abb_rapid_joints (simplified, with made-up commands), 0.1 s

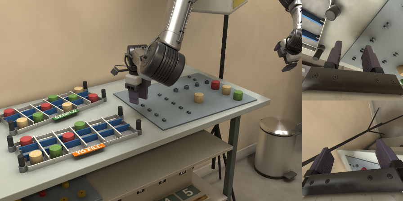R joints -62 34 -77 108 -75 -114 57, -250 -230 159, 37 -62 -69, -49 50 -71, 94. L joints -16 55 -35 132 30 -83 43, 207 284 89, 0 0 -100, -17 -99 0, 46. Torso joints 561. Base. Camera -371 1382 644, 39 -82 -42, -90 -43 0
T_ROB_R: MoveAbsJ [-61.8,34.2,-77.0,107.9,-74.9,-114.5,57.0], v10, fine, tool0;
T_ROB_R: g_MoveTo 94.0;
T_ROB_L: MoveAbsJ [-15.9,54.7,-34.7,132.1,29.6,-82.7,43.2], v10, fine, tool0;
T_ROB_L: g_MoveTo 46.2;
Set_torso [560.7];
Set_base [0.0,0.0,0.0];

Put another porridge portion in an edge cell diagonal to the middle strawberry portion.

T_ROB_L: MoveAbsJ [-17.9,47.5,-39.7,135.8,20.1,-88.9,48.9], v400, fine, tool0;
